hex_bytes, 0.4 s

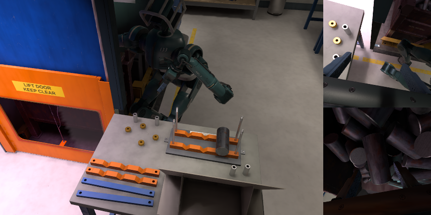R -668 1164 1573, 30 83 47, -95 29 8, 73. L -2 820 1103, -52 85 11, 21 0 98, 110. Base. Camera 1725, 0 67 74, 100 1 0

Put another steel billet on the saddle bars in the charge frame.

80880CA23807857812561800800800800800800000800800800
